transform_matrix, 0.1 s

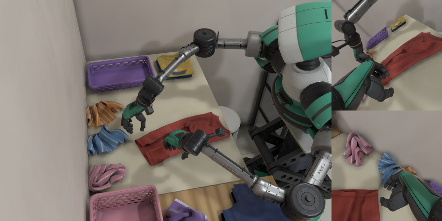R 690 -90 828, -14 5 -99, 97 -17 -15, 28, tips 15 25 124, 21 68 125, 4 68 125, -12 69 122, -28 71 109. L 549 74 854, 3 -9 -100, -26 96 -9, 35, tips 15 -22 124, 21 -72 125, 4 -72 125, -12 -72 122, -28 -74 109. Base. Camera 746 785 1772, -14 -71 -69, -98 20 0
right matrix: 0.173 0.974 -0.143 0.690 0.985 -0.168 0.048 -0.090 0.022 -0.149 -0.989 0.828; gripper: 0.028; thumb: 0.015 0.025 0.124; index: 0.021 0.068 0.125; middle: 0.004 0.068 0.125; ring: -0.012 0.069 0.122; little: -0.028 0.071 0.109
left matrix: -0.967 -0.255 0.028 0.549 -0.257 0.963 -0.085 0.074 -0.005 -0.090 -0.996 0.854; gripper: 0.035; thumb: 0.015 -0.022 0.124; index: 0.021 -0.072 0.125; middle: 0.004 -0.072 0.125; ring: -0.012 -0.072 0.122; little: -0.028 -0.074 0.109
base: 0.000 0.000 0.000

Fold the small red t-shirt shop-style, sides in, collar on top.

right matrix: 0.287 0.945 -0.159 0.694 0.958 -0.280 0.061 -0.085 0.013 -0.170 -0.985 0.822; thumb: 0.015 0.024 0.125; index: 0.021 0.069 0.126; middle: 0.004 0.069 0.125; little: -0.028 0.071 0.110
left ring: -0.012 -0.072 0.121
